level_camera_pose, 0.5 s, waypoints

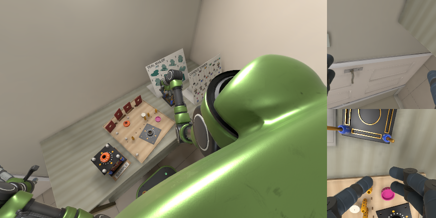R 22 735 594, 5 100 -5, 81 -6 -58, 23, tips 0 -21 145, 12 19 147, -12 20 146. L -642 600 37, -79 47 38, 43 88 -21, 126, tips 0 75 145, 12 -74 147, -12 -74 147. Base. Head -40 57. Camera 901, 0 84 54, 100 0 0
R506684398505600495581494442023t500500500i500500500m500500500 L340650259421547538543588479126t500500500i500500500m500500500 B500500500 E500500

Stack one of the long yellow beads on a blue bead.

R484703385505600496581493442023i500501500m500501501 E501499
